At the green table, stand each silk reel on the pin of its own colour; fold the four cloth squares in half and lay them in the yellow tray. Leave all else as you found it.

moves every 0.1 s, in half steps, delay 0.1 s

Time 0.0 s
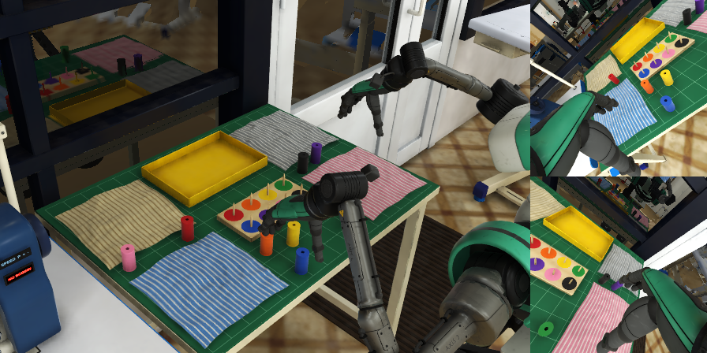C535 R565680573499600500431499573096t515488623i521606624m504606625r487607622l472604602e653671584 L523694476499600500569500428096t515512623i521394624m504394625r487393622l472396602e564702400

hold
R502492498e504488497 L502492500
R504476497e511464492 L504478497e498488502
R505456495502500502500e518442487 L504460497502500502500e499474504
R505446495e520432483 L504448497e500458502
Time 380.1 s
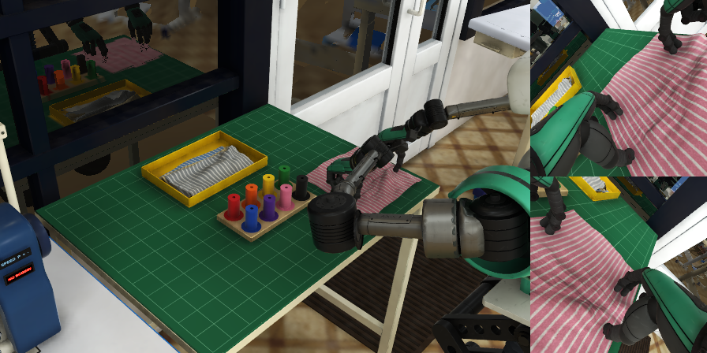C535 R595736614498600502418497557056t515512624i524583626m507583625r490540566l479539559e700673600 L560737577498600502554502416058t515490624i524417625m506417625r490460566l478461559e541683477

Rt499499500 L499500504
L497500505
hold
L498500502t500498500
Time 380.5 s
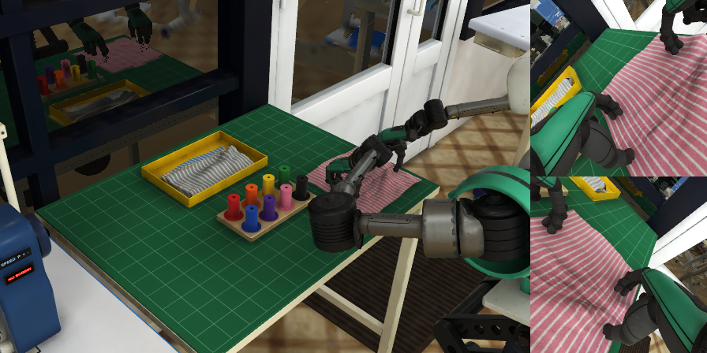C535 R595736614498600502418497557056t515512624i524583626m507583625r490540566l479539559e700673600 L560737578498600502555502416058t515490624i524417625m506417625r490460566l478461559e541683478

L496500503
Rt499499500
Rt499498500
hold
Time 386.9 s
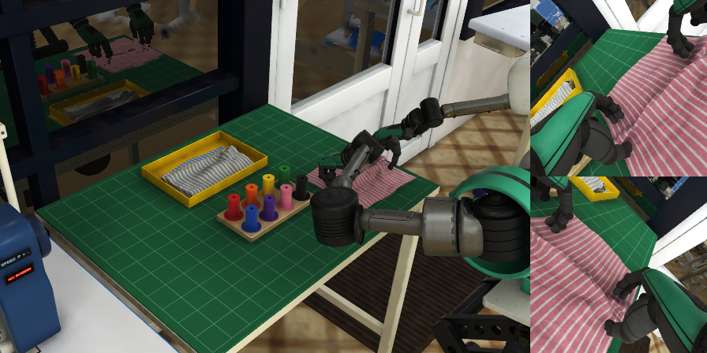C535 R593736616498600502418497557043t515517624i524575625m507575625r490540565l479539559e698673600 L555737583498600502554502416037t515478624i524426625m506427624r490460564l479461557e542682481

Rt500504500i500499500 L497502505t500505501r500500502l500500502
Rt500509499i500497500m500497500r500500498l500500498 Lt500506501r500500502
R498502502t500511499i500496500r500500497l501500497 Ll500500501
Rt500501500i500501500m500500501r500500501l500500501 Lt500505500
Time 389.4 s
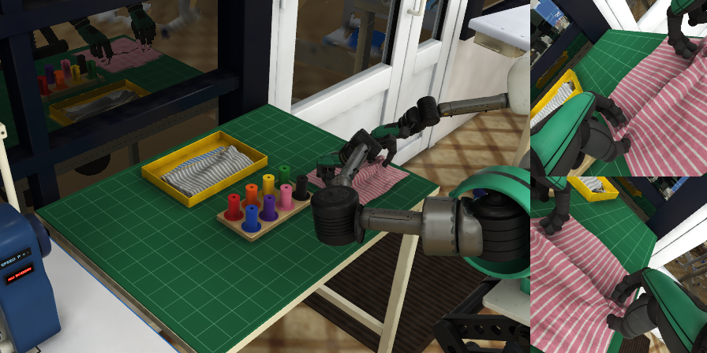C535 R591736618498600502418497557025t516527625i524566625m506566625r490540566l479539559e696673600 L554737584498600502554502416025t515473625i524433625m506433625r490460565l479461559e542682482

Rt500504499m500499500 L497502505t500492498i500504499m500504499r500499498l500500498
R496502503t500508498i500497499m500496499r500500498l500501498 Lt499498499i500499500m500501500r499500500l500500501
Rt500510498i500496499r500500497l501500497 Lt500494499i500501500m500502500r500500499l500500499
Rt500501500i500499500m500501500r499500500l500500501 Lt500500501i500499500m500499500r500500501l500500501
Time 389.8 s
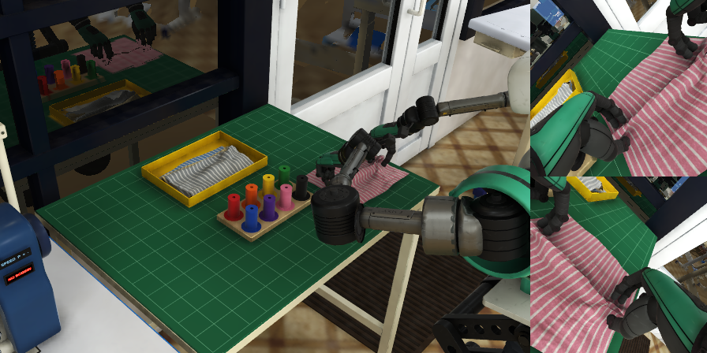C535 R590737619498600502418497557019t515530624i524564625m506564624r490540565l479539558e695672600 L554737584498600502554502416021t515471624i524435625m506436625r490460565l479461559e543682482

Ri500502501m500502501r500500502l500500502 Lt500496500i500502500m500502500r500500499l500500499
Rt500494502r500500502 Lt500501500i500500501m500499500r500500501l500500501
hold
Rt500495501
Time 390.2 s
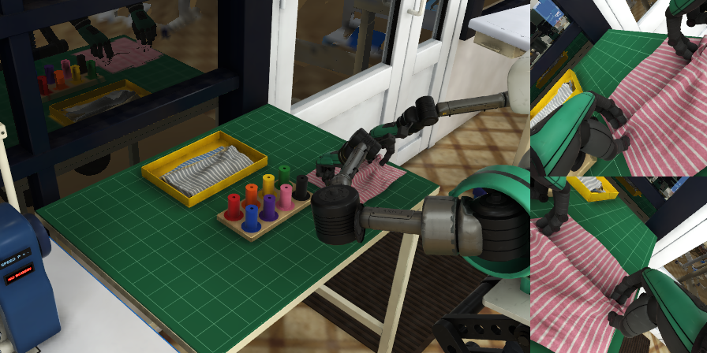C535 R590737619498600502418497557019t515531624i524564625m506565625r490540566l479539559e695672600 L554737584498600502554502416020t515471624i524435625m506436625r490460565l478461559e543682482

Rt499497501 Li500502499
Rt500502500i500496500m500496500 L498502500t500498500m500502500
R500502500t500503500 Lt500496499i500503499m500501500l501500499
R498502502t500501500i500499500m500501500 L498502502t500491498i499504499m500503499r500500497l501500497
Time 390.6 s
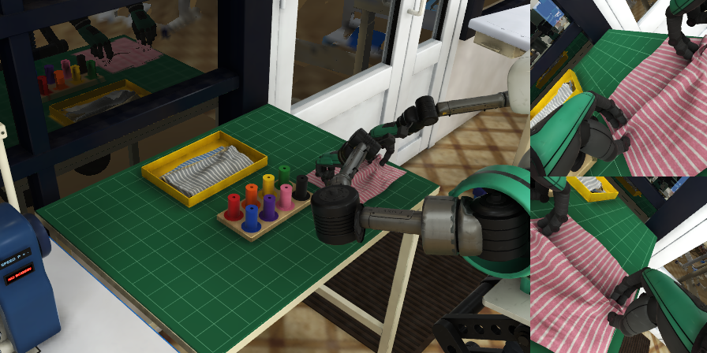C535 R590736619498600502418497557017t515531624i524563625m506563625r490540566l479539560e695672600 L554737585498600502554502416020t515472624i524437625m506436625r490460566l478461560e543682482

R496502503t500505499i500498500m500499500r500500499l500500499 L497502505t500498500i500501500m500502500r500500501l501500500
R497502505t501510498i499497499m500497499r500500497l501500497 Li500498500m500500501r500500501l500500501
R497502505 L497500505t500497499i500500501m500501500r499500500l500500501
Ri500497499m500497499r500500497l501501497 Lt500502500i500498500m500499500r500500501l500500501
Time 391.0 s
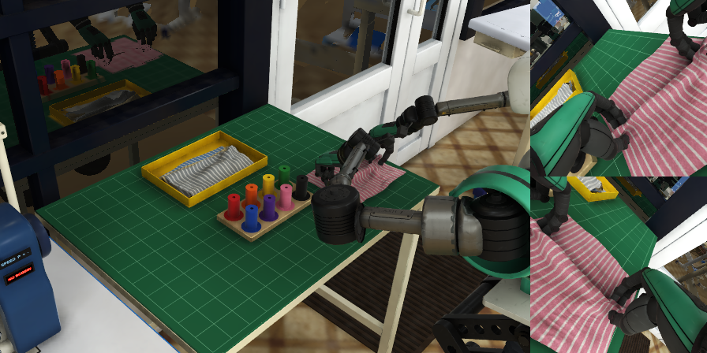C535 R590737619498600502418497557008t516537624i523559625m507560624r490540564l479539557e694672600 L553737585498600502554502416016t515469624i523438625m506438625r490460566l479461559e543682482

Rt500505498r500500497l501500497 Lt500497499i500501500m500502499r500500499l500500499
Rr500500497l500500498 Lt500493499i500503499m500503499r500500497l500500497
Rt500501500r500500497l500500498 Ll501500497
Rt499499500 Lr500500497l501499497
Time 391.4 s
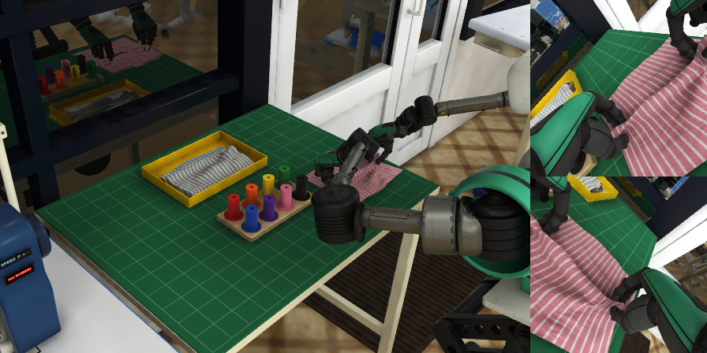C535 R589737619498600502418497557004t516540622i523558624m507559624r490540560l479539554e694672600 L553737585498600502554502416008t515464623i523440624m506440624r490460563l479461557e543682482

Ri500501500r500501499l500501499 Lt500497499m500502500r500500497l501499498
Rt499498501m500501501r499502500 Lt500498499i500501500l500500498
Rr499501501l500500501 Lm500502500r500500497l500500498
Lt500498500i500501500l500500498
R500500500r500500501 Lr500499497l500499498
Rr500500501l501500501 Li500501500m500501500l500499498
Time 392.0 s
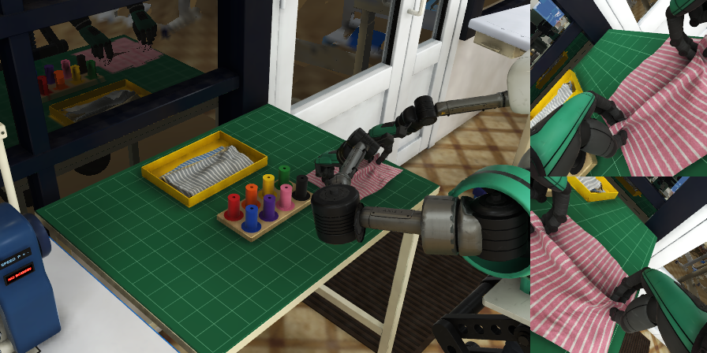C535 R589737619498600502418497557006t515538623i523559624m507560625r490541560l478540554e694672600 L553738585498600502554502416004t516461622i523441624m506443624r490460559l479460553e543682482

Rt500501499i500499500m500499499r500500502l501500502 Lt500495498i499503499m500503499r500499499
Rt501508497i499495499m499495498r500500501l500500501 Lt501488496i499507498m500506498r500498499
Rt502515494i499492498m499492497r500500498l500500499 Lt502486495i499508498m499507497l500499500
Rt502516494i499492498m499492497l500500498
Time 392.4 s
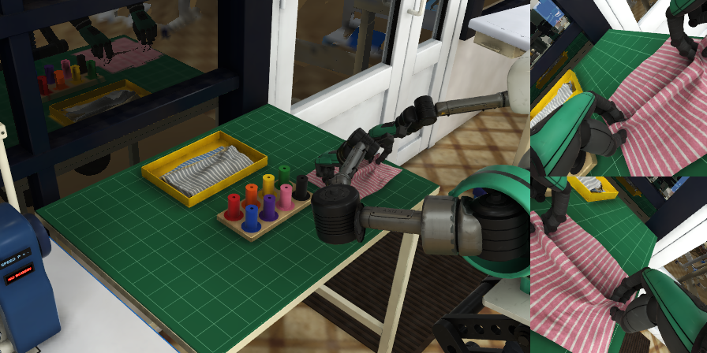C535 R589737619498600502418497557003t515540622i523557624m506558624r490541562l479540556e694672600 L553737585498600502554502416000t516459622i523443624m506444624r490458557l478459552e543682482

Rr500501497l501501498 L498500500t501487495i499508498m500507497l500499499
R498500502r500501497l501501498 Lt501487495r499499499
Rt502516494i498492497m500493497l500501498 Li498509497
Rr500501498 L500500502t501486494m499507497
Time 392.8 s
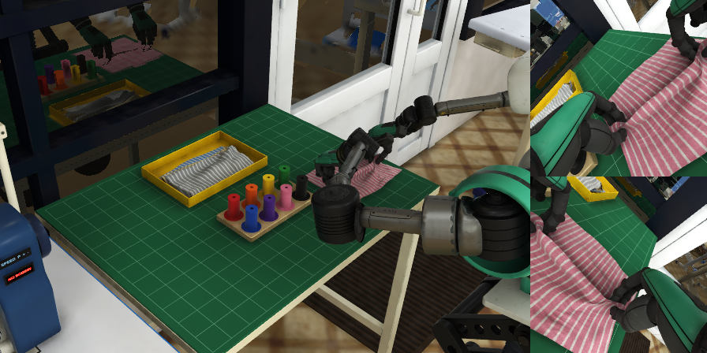C535 R589737619498600502418497557001t515540623i524556625m506557624r490542558l479541553e694672600 L553737585498600502554503416000t516457622i524444625m506446623r490457556l478458551e543682482

Rr500501498l500501499 L498500502
Rt502517493i499491497m500492497
hold
R498500502 L498502502
hold
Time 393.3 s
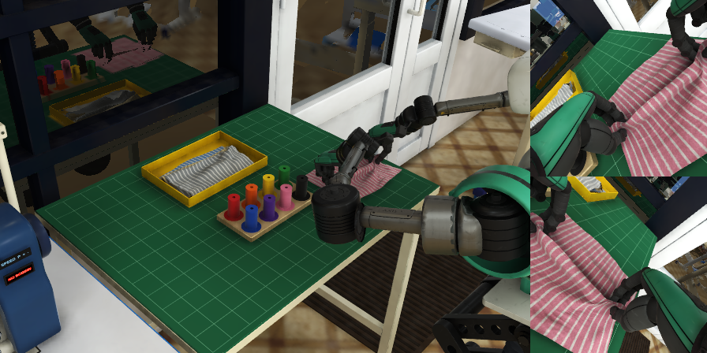C535 R589737620498600502418497557001t516540623i524556625m506557624r490543556l478542551e694672600 L553737586498600502554502416000t516457622i523444625m506447623r489457556l478458551e543682483

hold
L500500500
hold
hold
R500502500
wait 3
R500500500 L500498500
R500498500 L500496500
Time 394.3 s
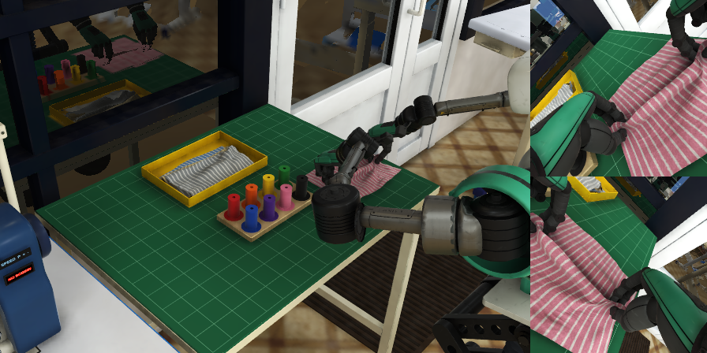C535 R589737620498600502418497557001t516540623i524556625m506557624r490543556l478542551e694672600 L553737586498600502554502416000t516457622i523444625m506447623r489457556l478458551e543682483

R498494500 L498494500
R498490502 L498490500
R500488502t502518493 L500488500
R502486500 L500486498
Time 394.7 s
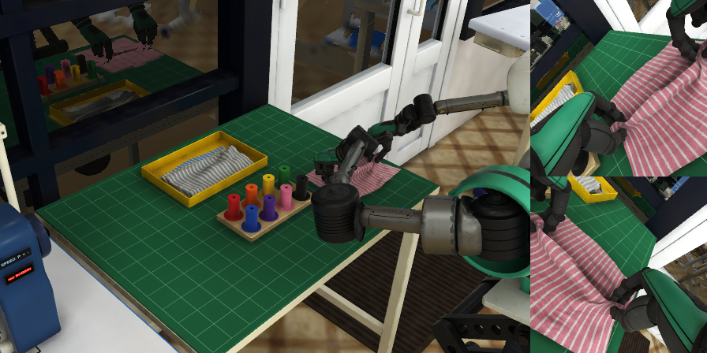C535 R589735620498600502418497557001t516540623i524556625m506557624r490543556l478542551e694672600 L552736586498600502554502416000t516457622i523444625m506447623r489457556l478458551e543682483

R502482500 L500482498
R500480500i498490496m499491496 L500480500
R500480500 L500478500
R500480500 L500478498
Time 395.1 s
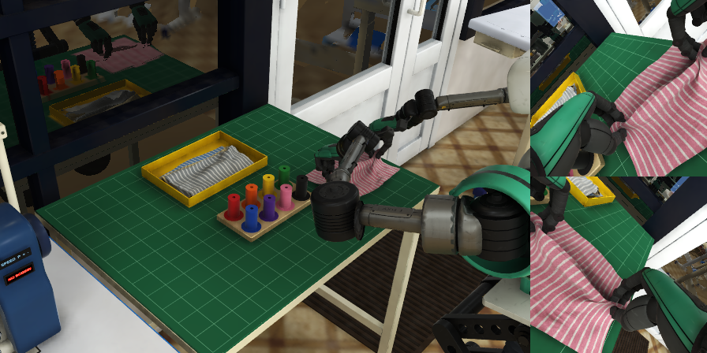C535 R589731620498600502418497557001t516540623i524556625m506557624r490543556l478542551e694671601 L553731586498600502554503416000t516457622i523444625m506447623r489457556l478458551e542680482

R502478502 L498480498
R502478500 L498480498
R500478500 L500478498
R500480502 L500480498
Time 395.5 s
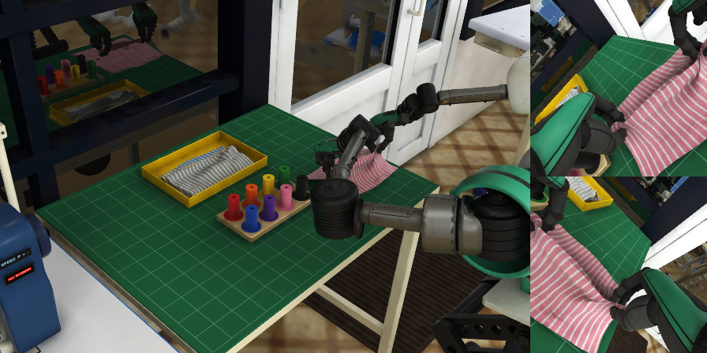C535 R589727620498600502418497557001t516540623i524556625m506557624r490543556l478542551e695669601 L552727586498600502554503416000t516457622i523444625m506447623r489457556l478458551e542679482

R502484502 L498484500
R502490500 L498490500
hold
hold
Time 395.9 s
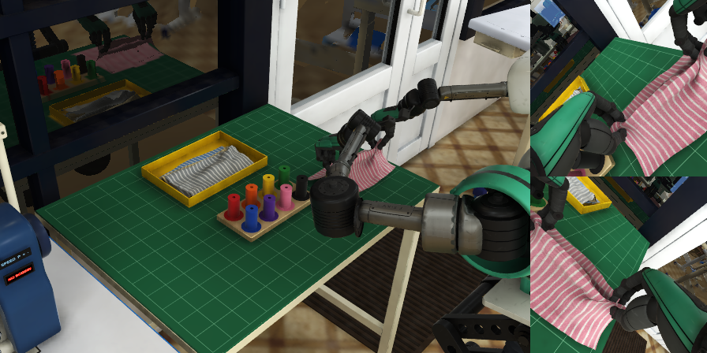C535 R589725620498600502418497557001t516540623i524556625m506557624r490543556l478542551e695669601 L552725586498600502554502416000t516457622i523444625m506447623r489457556l478458551e542678482

L500500498
hold
R500494500 L500494498e498490500
R500488500 L500488500
R500480500 L500480500
R502474500 L500472498
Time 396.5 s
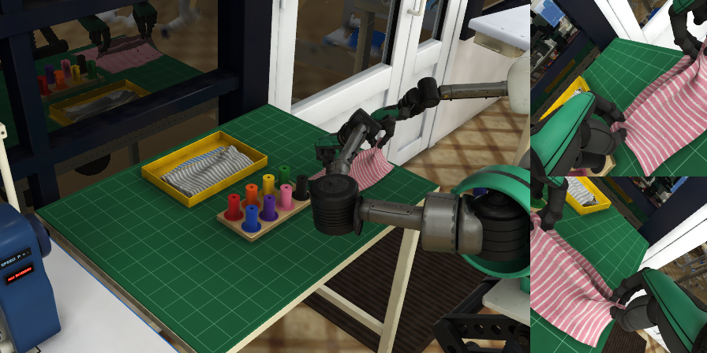C535 R589723620498600502418497557001t516540623i524556625m506557624r490543556l478542551e695668601 L552723586498600502555502416000t516457622i523444625m506447623r489457556l478458551e541676482

R502464500 L500464498
R502456502 L500458498
R500448502 L500450498
R500444502 L497444496500500502500
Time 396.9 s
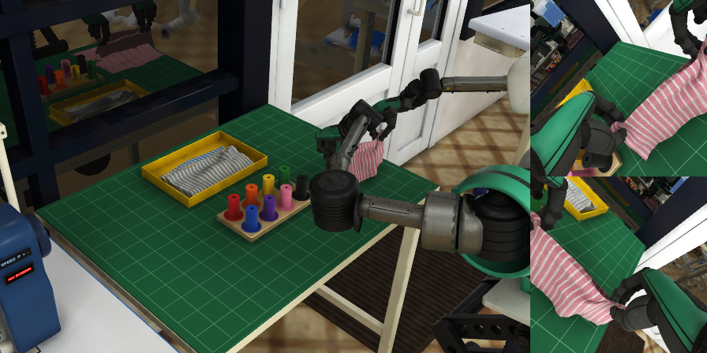C535 R589716620498600502418497557001t516540623i524556625m506557624r490543556l478542551e696666601 L552717585498600502555503416000t516457622i524443625m506447623r489457556l478458551e541674482

R500440500 L495442497
R498440500502500502500 L495440497502500502500e496470499
R496440501 L493442495502498502500
R494442499502500502500 L491442493503498504500
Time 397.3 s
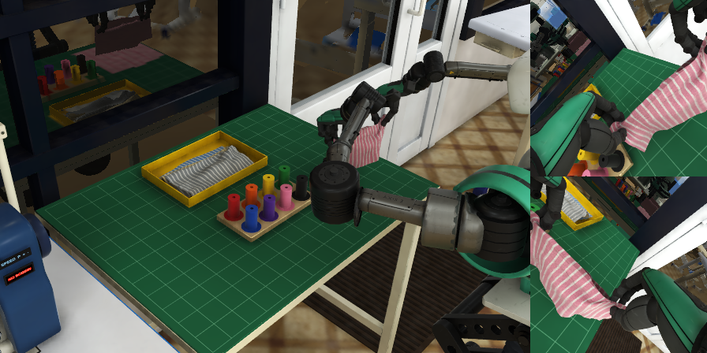C535 R589704620497600503418496557001t516540623i524556625m506557624r490543556l478542551e696662601 L552704585497600503554504416000t516457622i524443625m506447623r489457556l478458551e540668482

R488444498505498503500e494478501 L487444492503498504500
R483448496505498503500 L484450490503498504500
R476458491505498503500 L476458485503498504500
R468466487505498503500 L467466481505498503500e490482473
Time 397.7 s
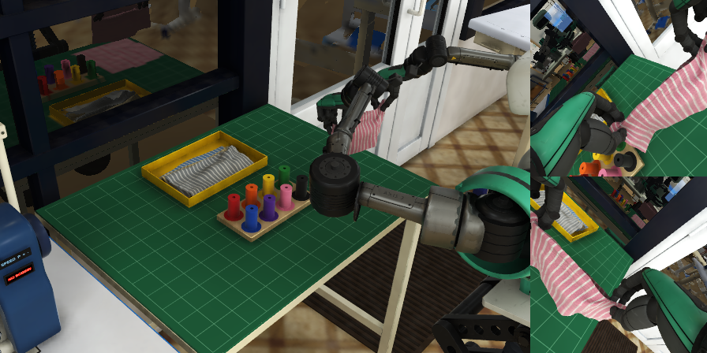C535 R586691619494600505417492556001t516541623i524556625m506557625r490543556l478542551e692657601 L549692583495600505555507417000t517457622i524443625m506447623r489457556l478458551e539663481

R459480482505498503500 L458478476505498503500
R450486479505498503500 L450486473503498506500i498510496
R448494477505498503500 L447492471503498506500
R448494479505500505500 L447494471505498503500
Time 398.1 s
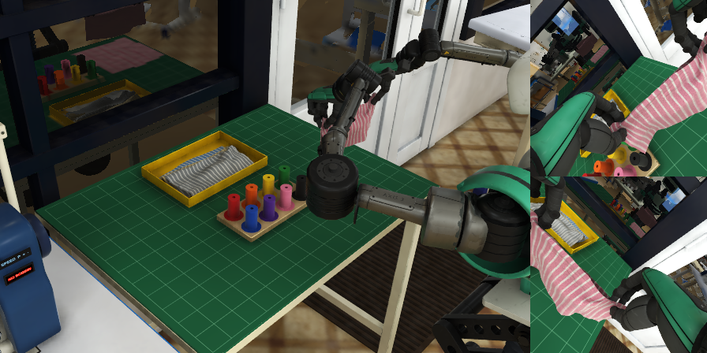C535 R576686615492599508416489554001t516541623i524557625m506557625r490543556l478542551e684656601 L540687578491599508556512418000t517457622i524443625m506447623r489457556l478458551e536662473

R452494479 L452494473505498503500
R459494482503498504500 L458494476503498504500
R467494485505498503500 L465494481
R474496490 L471496484502498502500
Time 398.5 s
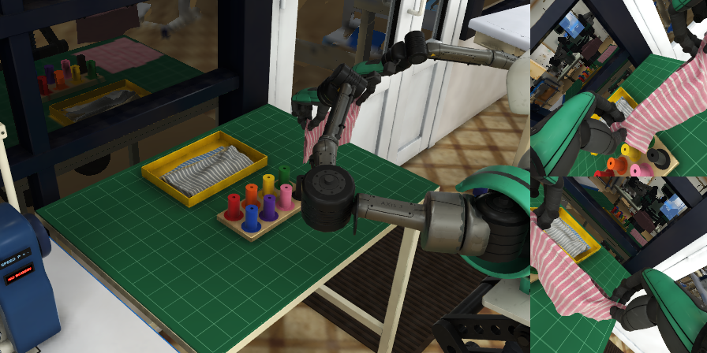C535 R566685611489599510416485553001t516541623i524557625m506557625r490543556l478542551e676655600 L531686573489599511557515419000t517457622i524443625m506447623r489457556l478458551e535663467

R481498493502500502500 L478498489
R487500496 L484498490500498502500
hold
hold
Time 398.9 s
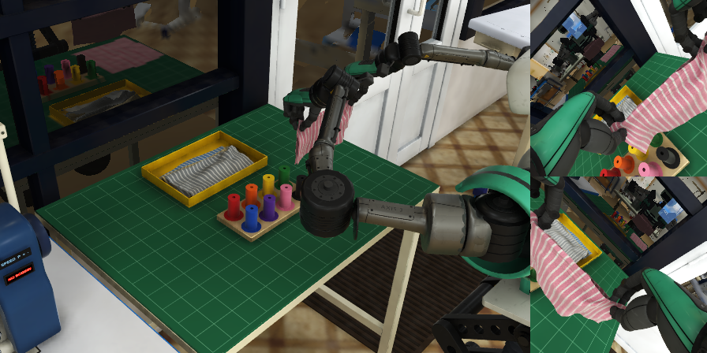C535 R562684609488599511416484552001t516541623i524557625m506557625r490543556l478542551e673655600 L527685571488599511557516420000t517457622i524443625m506447623r489457556l478458551e534663465

hold
hold
R500502502
hold
hold
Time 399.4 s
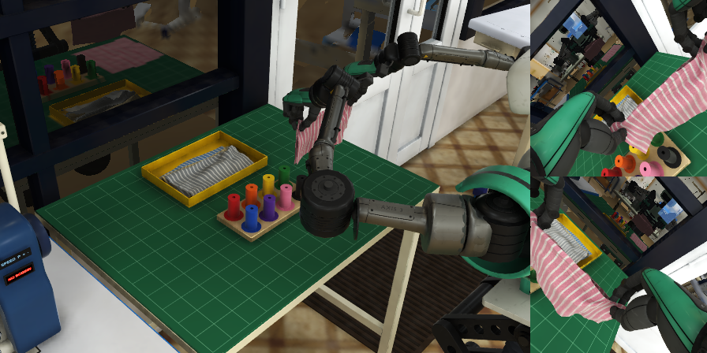C535 R562684609488599511416484552001t516541623i524557625m506557625r490543556l478542551e673655600 L527685571488599511557516420000t517457622i524443625m506447623r489457556l478458551e534663465

hold
B501501500
B504505500
B510512500
B517520501
B523527501
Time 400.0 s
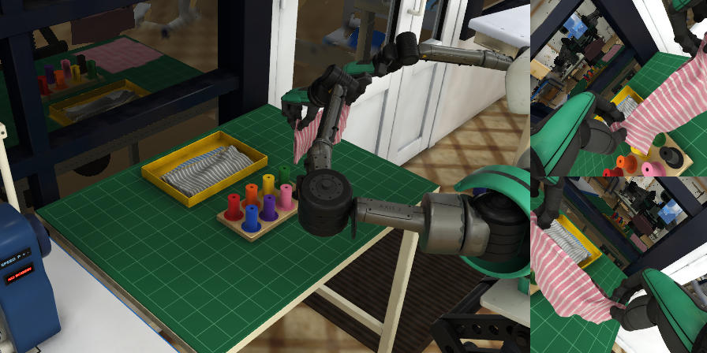C535 R559684609487599511416483552001t516541623i524557625m506557625r490543556l478542551e666655599 L524684571487599511557517420000t517457622i524443625m506447623r489457556l478458551e528663464

B527533501
B530537501
B533540502
B535542502
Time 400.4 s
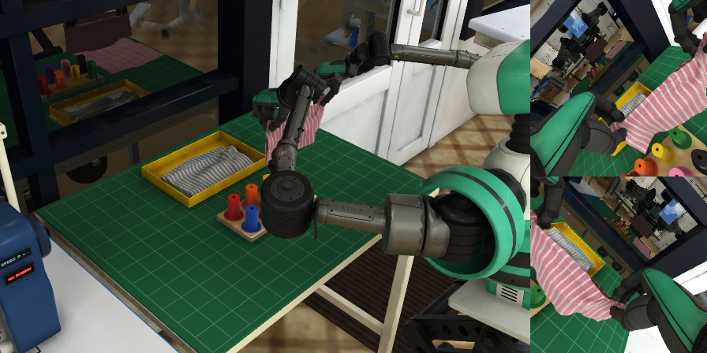C535 R541684607488599511416484552001t516541623i524557625m506557625r490543556l478542551e652655598 L506685569488599511558516420000t517457622i524443625m506447623r489457556l478458551e514663463

B535542501
B534541501
B531538501
B528534501
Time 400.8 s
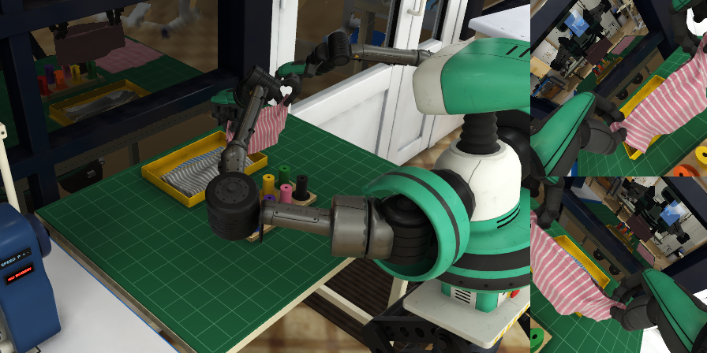C535 R517685605488599511416484551001t516541623i524557625m506557625r490543556l478542551e628655597 L482685567488599511558516420000t517457622i524443625m506447623r489457556l478458551e490663460

B523528501
B518522501
B512515501
B506507500
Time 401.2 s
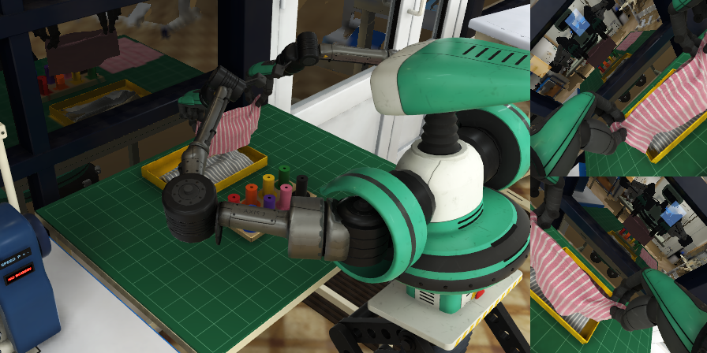C535 R500685603488599511416484551001t516541623i524557625m506557625r490543556l478542551e611655595 L465685565488599511558516420000t517457622i524443625m506447623r489457556l478458551e474663459

hold
hold
hold
L496502499
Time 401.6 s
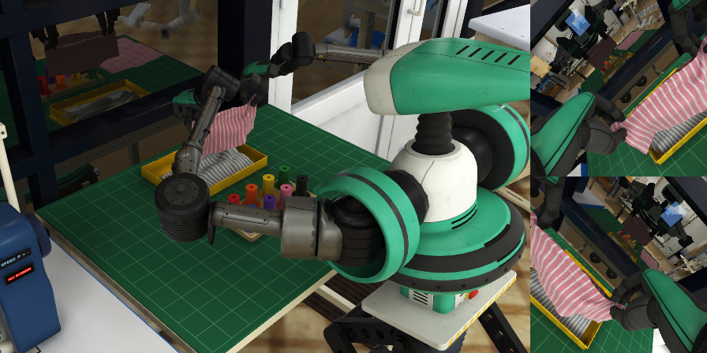C535 R499684603487599511416483551001t516541623i524557625m506557625r490543556l478542551e609655595 L464684565487599511558516420000t517457622i524443625m506447623r489457556l478458551e472663459

hold
hold
hold
R502498500 L502498500
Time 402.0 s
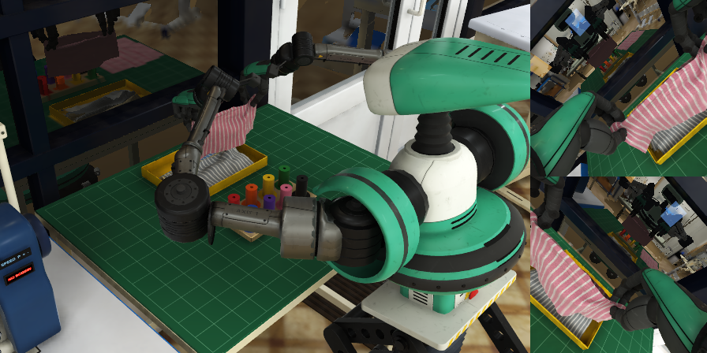C535 R498684603488599511416484551001t516541623i524557625m506557625r490543556l478542551e609655595 L463685565488599511558516420000t517457622i524443625m506447623r489457556l478458551e472663458

hold
hold
hold
hold
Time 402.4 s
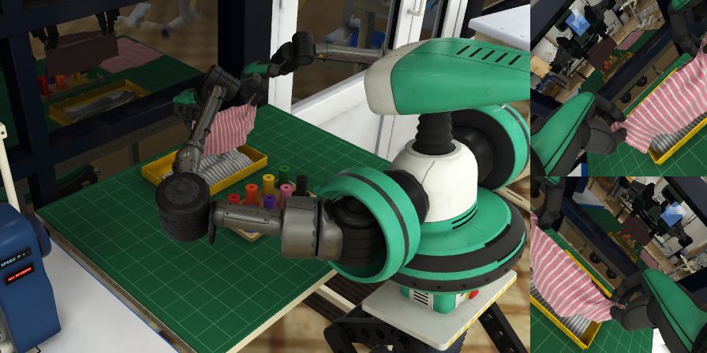C535 R498684603488599511416484551001t516541623i524557625m506557625r490543556l478542551e609655595 L463685565487599511558516420000t517457622i524443625m506447623r489457556l478458551e472663459

hold
hold
hold
hold
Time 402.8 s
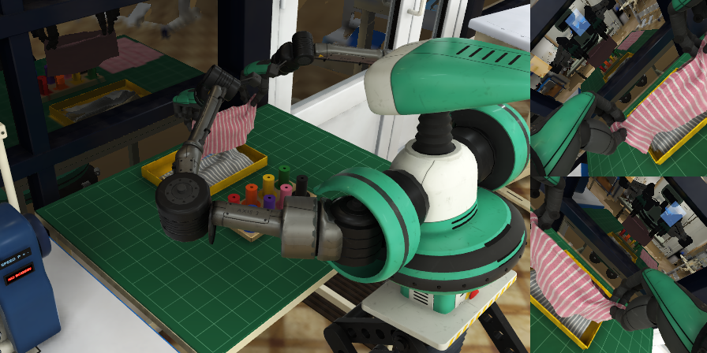C535 R498684603488599511416484551001t516541623i524557625m506557625r490543556l478542551e609655595 L463685565487599511558516420000t517457622i524443625m506447623r489457556l478458551e472663459

R502506502 L500504500
R502510502 L500510502
R503518504 L500518502
R503524504 L499522504500502500500
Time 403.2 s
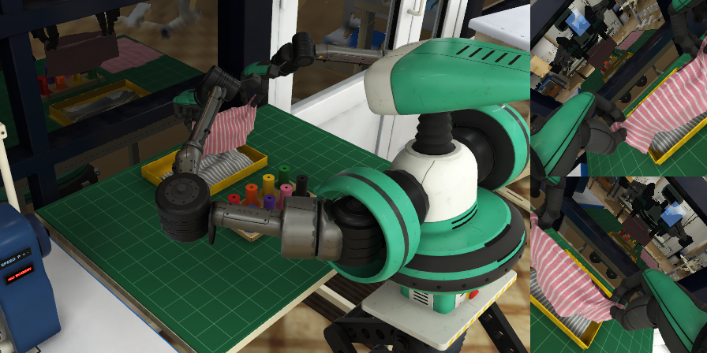C535 R498685603488599511416484551001t516541623i524557625m506557625r490543556l478542551e609655595 L463685565487599511558516420000t517457622i524443625m506447623r489457556l478458551e472663459

R503530506500502500500 L499528504
R503534508 L499534506
R503540508 L501540506
R503544508500502500500 L499544508500502500500
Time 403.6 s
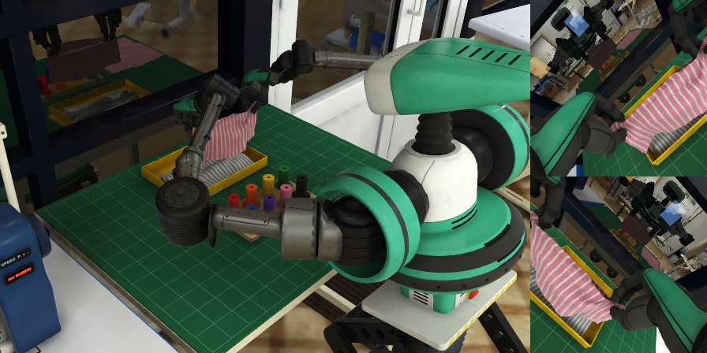C535 R499691604488599511416484552001t516541623i524557625m506557625r490543556l478542551e610657596 L463691566488599511557516420000t517457622i524443625m506447623r489457556l478458551e472666459

R501544508 L497544508
R499542508 L497542508
R497536508 L495534507
R497530507 L495530505
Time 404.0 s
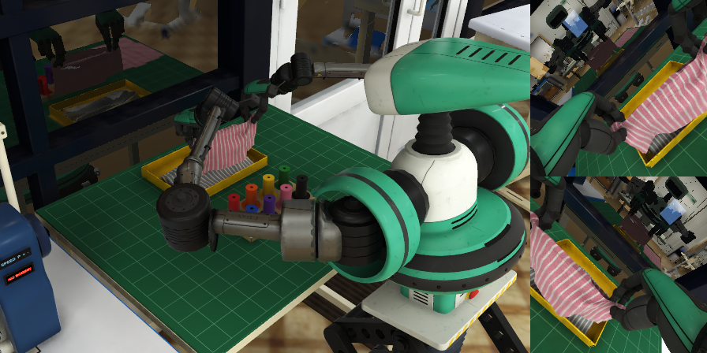C535 R499699605488599511417484553001t516541623i524557625m506557625r490543556l478542551e610661596 L463700568488599511557516419000t517457622i524443625m506447623r489457556l478458551e472670460

R497524507 L495522505
R495520507 L495520507
R495516507 L493518507
R495516507 L493516507e501500504
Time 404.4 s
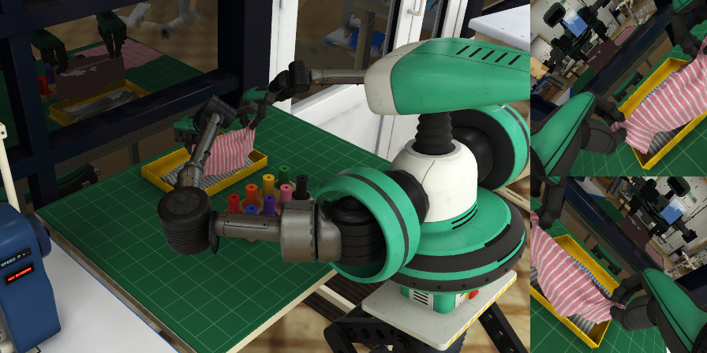C535 R497704607488599511417484553001t516541623i524557625m506557625r490543556l478542551e609663596 L462705570488599511557516419000t517457622i524443625m506447623r489457556l478458551e473672460

R493516509 L493514507
R493514509 L491512507
R495510507 L493512505
R495508507 L495508505
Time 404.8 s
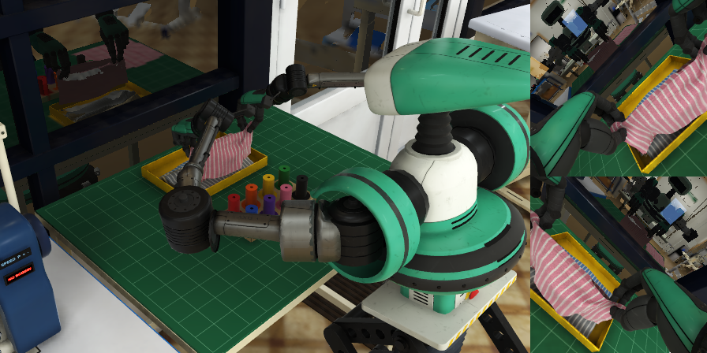C535 R496708609488599511417484553001t516541623i524557625m506557625r490543556l478542551e608664595 L460708571488599511557516419000t517457622i524443625m506447623r489457556l478458551e473672462

L496504503
hold
hold
hold
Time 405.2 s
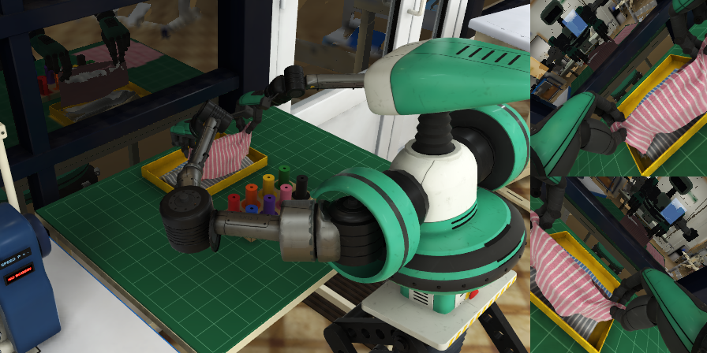C535 R495709609488599511417484553001t516541623i524557625m506557625r490543556l478542551e607665595 L460709572488599511557516419000t517457622i524443625m506447623r489457556l478458551e473673462

hold
hold
R498500502 L496502501
R497502505 L494502503
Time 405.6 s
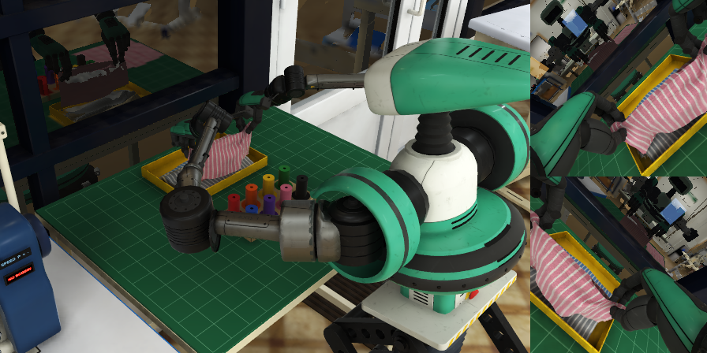C535 R495709609488599511417484553001t516541623i524557625m506557625r490543556l478542551e607665595 L460709572488599511557516419000t517457622i524443625m506447623r489457556l478458551e473673462

R493504509 L491504505
R492506511500502500500 L489506510
R490506512 L487506510
R490506514 L487506510
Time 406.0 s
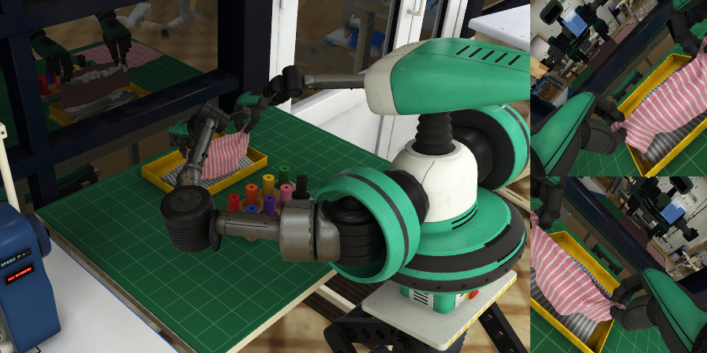C535 R493710611488599511417484553001t516541623i524557625m506557625r490543556l478542551e605665595 L458710574488599511557516419000t517457622i524443625m506447623r489457556l478458551e474673464

R490508514 L485508510
R490510514 L488508512
R490510514 L488508512
R492508511 L487508510
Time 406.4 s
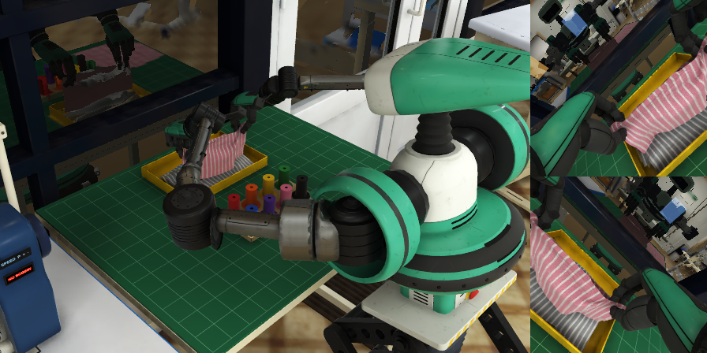C535 R491711613488599511417484553001t516541623i524557625m506557625r490543556l478542551e603666594 L455712576488599511557516419000t517457622i524443625m506447623r489457556l478458551e474674466

R493506509 L491506507
R495504507 L495504505
R499502504 L496502501
hold
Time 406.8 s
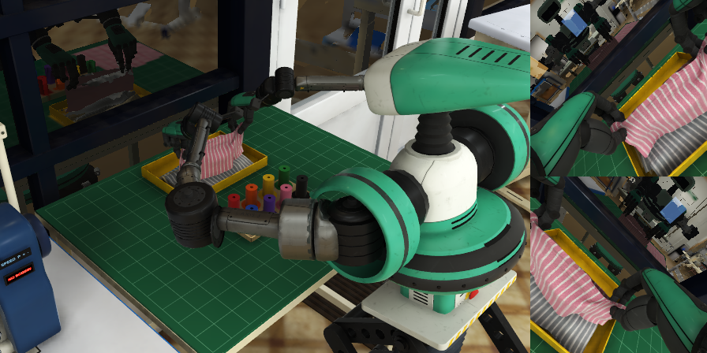C535 R489713615488599511417484553001t516541623i524557625m506557625r490543556l478542551e601667593 L454713578488599511557516419000t517457622i524443625m506447623r489457556l478458551e475674468

hold
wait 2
R499502504 L496502501
R497504507 L494504503
R495506507 L493506505
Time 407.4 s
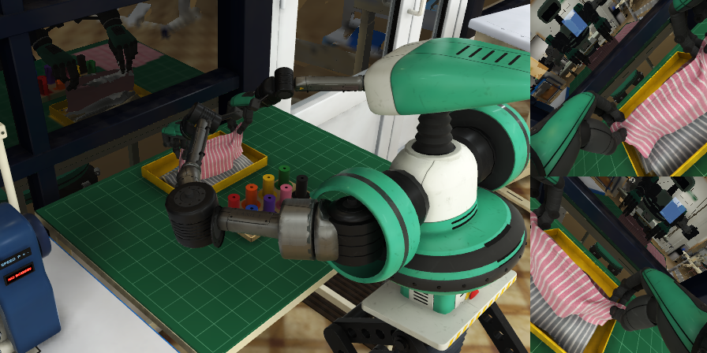C535 R489713616488599511417484553001t516541623i524557625m506557625r490543556l478542551e600667593 L453714579488599511557516419000t517457622i524443625m506447623r489457556l478458551e475674468

R493508509502500500500 L491508507502500500500
R492510511 L487510510
R490512514 L486512512
R488516516 L486514514
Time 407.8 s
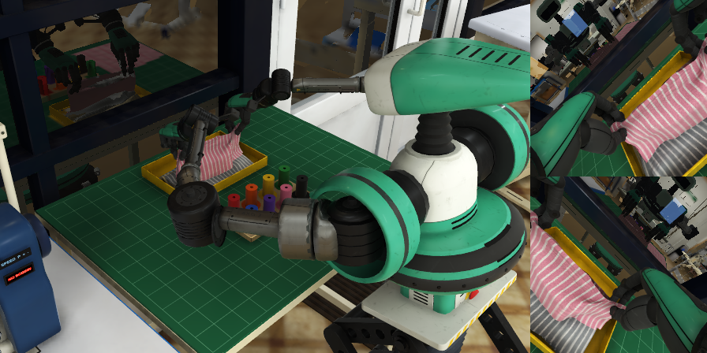C535 R487715618488599512417483553001t516541623i524557625m506557625r490543556l478542551e599668593 L451715580488599512556517419000t517457622i524443625m506447623r489457556l478458551e476675470

R487518518 L486516514
R486518516 L486518514
R488518514 L484520513
R490520514 L486520512
